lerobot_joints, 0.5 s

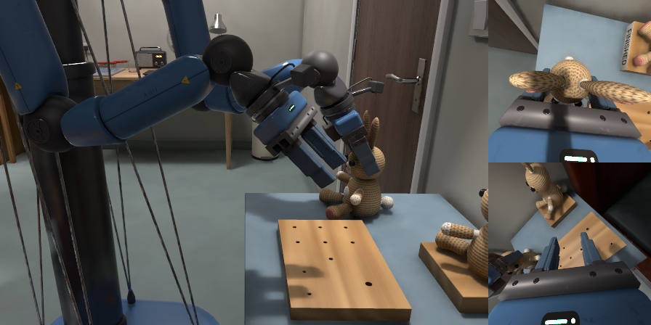R joints -24 8 109 -4 -71 -155, 583 -2 971, 68 24 -70, 8 -96 -25, 42. L joints -2 6 104 -17 -85 -147, 560 262 899, 42 28 -86, 55 -83 0, 72. Torso joints 706. Base. Camera 794 -542 1188, -53 78 -34, 83 56 0
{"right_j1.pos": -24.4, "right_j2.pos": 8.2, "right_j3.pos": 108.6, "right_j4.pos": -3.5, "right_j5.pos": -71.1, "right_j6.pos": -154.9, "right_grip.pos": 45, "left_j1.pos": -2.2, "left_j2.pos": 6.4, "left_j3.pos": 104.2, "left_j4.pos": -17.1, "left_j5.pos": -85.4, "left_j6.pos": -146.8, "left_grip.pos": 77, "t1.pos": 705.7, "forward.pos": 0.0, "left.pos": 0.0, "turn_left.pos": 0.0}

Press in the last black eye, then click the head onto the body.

{"right_j1.pos": -24.4, "right_j2.pos": 8.5, "right_j3.pos": 108.4, "right_j4.pos": -3.5, "right_j5.pos": -71.3, "right_j6.pos": -154.9, "right_grip.pos": 45, "left_j1.pos": -2.1, "left_j2.pos": 6.8, "left_j3.pos": 103.8, "left_j4.pos": -16.8, "left_j5.pos": -85.8, "left_j6.pos": -147.0, "left_grip.pos": 66, "t1.pos": 704.7, "forward.pos": 0.0, "left.pos": 0.0, "turn_left.pos": 0.0}
